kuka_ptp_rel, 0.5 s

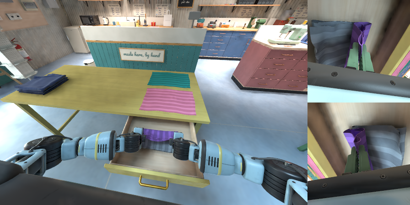R joints 73 25 -92 99 11 -73 -2, 511 -78 749, 64 1 -77, -77 0 -64, 3. L joints 67 35 -85 104 9 -69 -6, 508 143 749, 64 -1 -77, 77 2 64, 4. Torso joints 449. Base. Head 9 43. Camera 171 12 1369, 72 11 -68, 15 -99 0

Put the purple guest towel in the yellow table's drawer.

R: PTP_REL {A1 -2.77, A2 0.26, A3 -2.58, A4 1.48, A5 -2.89, A6 -0.88, A7 3.23}
R: GRIP(0.0)
L: PTP_REL {A1 -2.68, A2 0.41, A3 -2.76, A4 1.48, A5 -3.42, A6 -0.81, A7 3.41}
L: GRIP(6.4)
